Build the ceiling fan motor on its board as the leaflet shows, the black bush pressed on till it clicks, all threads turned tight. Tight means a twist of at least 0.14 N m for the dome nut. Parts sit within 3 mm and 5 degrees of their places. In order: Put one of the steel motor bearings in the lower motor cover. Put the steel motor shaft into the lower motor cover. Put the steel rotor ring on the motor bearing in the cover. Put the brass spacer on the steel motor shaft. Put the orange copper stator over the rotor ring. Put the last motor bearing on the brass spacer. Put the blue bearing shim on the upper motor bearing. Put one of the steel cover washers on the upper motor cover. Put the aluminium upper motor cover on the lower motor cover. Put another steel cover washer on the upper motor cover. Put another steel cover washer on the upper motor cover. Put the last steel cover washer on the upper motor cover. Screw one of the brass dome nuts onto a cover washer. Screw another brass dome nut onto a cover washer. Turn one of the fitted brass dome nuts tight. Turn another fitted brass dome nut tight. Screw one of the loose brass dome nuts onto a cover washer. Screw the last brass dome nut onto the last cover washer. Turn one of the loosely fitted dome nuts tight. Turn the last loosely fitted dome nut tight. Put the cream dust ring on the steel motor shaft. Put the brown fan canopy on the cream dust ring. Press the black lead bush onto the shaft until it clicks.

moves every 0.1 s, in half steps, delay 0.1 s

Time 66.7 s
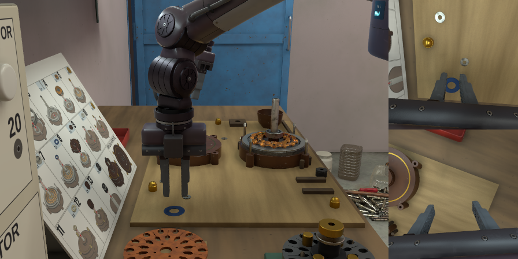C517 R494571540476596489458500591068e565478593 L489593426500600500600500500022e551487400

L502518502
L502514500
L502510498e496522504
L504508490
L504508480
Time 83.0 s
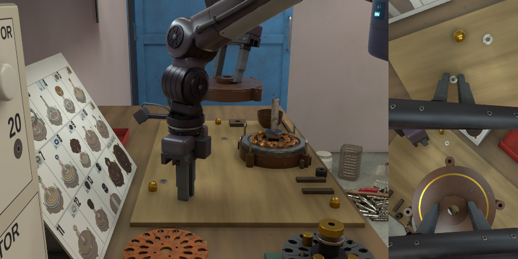C517 R519549488481597482430500571052e554467569 L494596433500600500539500592016e551489400

R592496488e502496502
R584502490e500496496
R564502492e500496494
R542500496e500496496
R522500498
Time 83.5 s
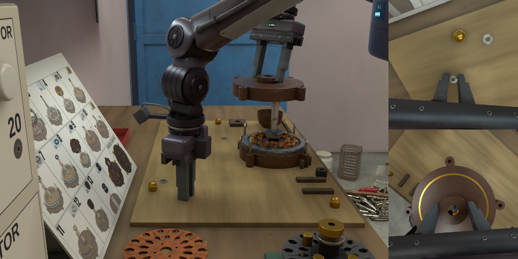C517 R541549485481597482429500571052e555464569 L494596433500600500539500592016e551489400

R508498500
hold
hold
R506508502
R510520506
R512526508
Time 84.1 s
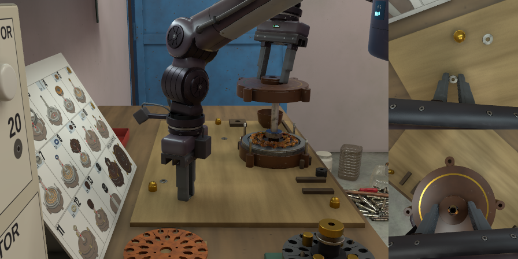C517 R542551485481597482429500571052e554466569 L494596433500600500539500592016e551489400

R512528508
R512524508
R510518506
R506514502
R504516500
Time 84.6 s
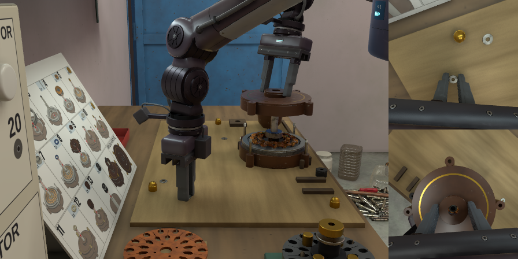C517 R544559487481597482429500571052e553469569 L494596433500600500539500592016e551489400

R502528502
R502540502
R502542502
R504540502
R502530502
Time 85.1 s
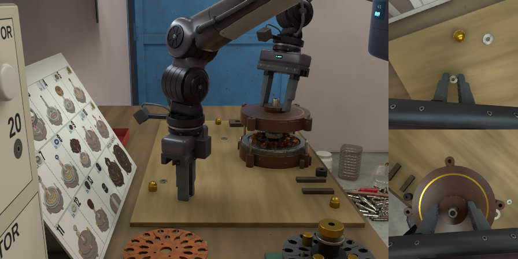C517 R544569487481597482429500571052e550476568 L494596433500600500539500592016e551489400

R502518502
R504506500
R502500500
hold
R502496502
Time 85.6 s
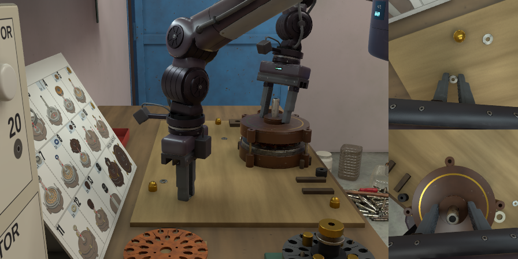C517 R544573487481597482429500571052e550478567 L494596433500600500539500592016e551489400

hold
R502504502
R502514500
R502516500
R502512500e498506498
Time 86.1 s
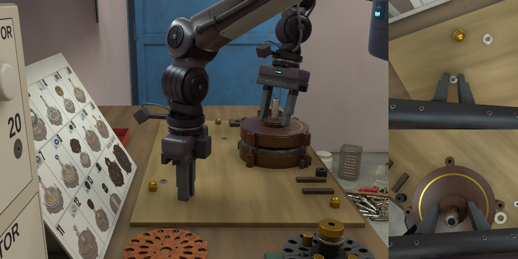C517 R544576487481597482429500571052e550479567 L494596433500600500539500592016e551489400

R502510500e498506498
R502510500e498506498
R504512502e498508498
R502510500e498508498
R502504500e500502502
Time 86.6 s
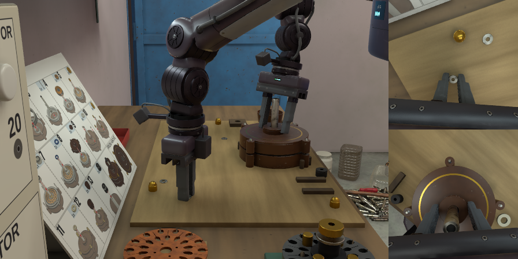C517 R544580487481597482429500571052e549482566 L494596433500600500539500592016e551489400

hold
hold
hold
R502500500500500500510
hold
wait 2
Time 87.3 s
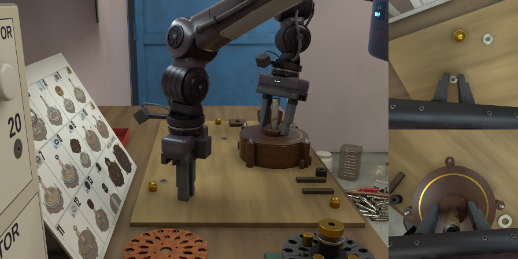C517 R544580487481597482429500571052e549482566 L494596433500600500539500592016e551489400

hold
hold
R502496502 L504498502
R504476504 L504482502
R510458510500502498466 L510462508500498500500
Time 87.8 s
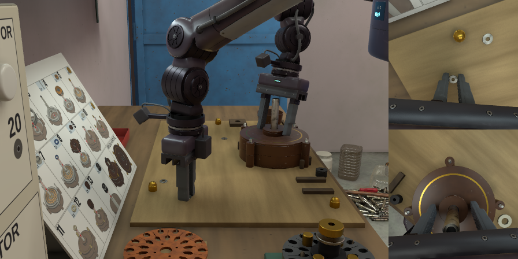C517 R544578487482597482429500571062e549480567 L494595433500600500539500592016e551488400

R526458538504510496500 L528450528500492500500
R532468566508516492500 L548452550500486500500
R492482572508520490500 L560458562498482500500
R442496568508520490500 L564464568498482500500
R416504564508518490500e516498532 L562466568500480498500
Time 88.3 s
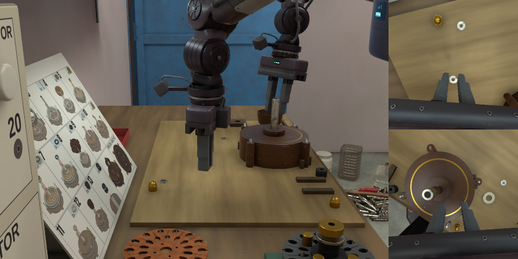C517 R542571502486599489440500580028e555476578 L507583447499600500527501596016e553483397

R414508560506518490500e510498518 L564468566500480498500
R420520558508520490500 L566470568500480500500
R432536556508520490500 L568474568500480500500e490488526
R448556548506518490500 L566482566500482498500e488476538
R464568538506516490500 L558490562500484500500e488480538
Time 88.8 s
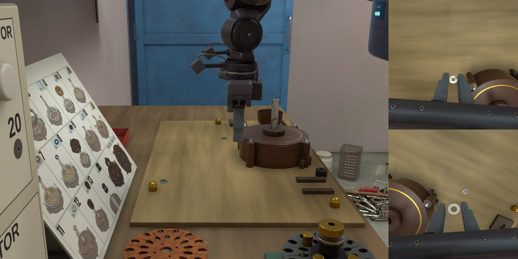C517 R521580518496600497456501590028e555480579 L524576465500600500508500600016e551478403

R480560526504512494500 L544498546500488500500
R490540514502508498500 L530502528502492498500
R498518506502504500500 L518500514
L508498504500498500500
hold
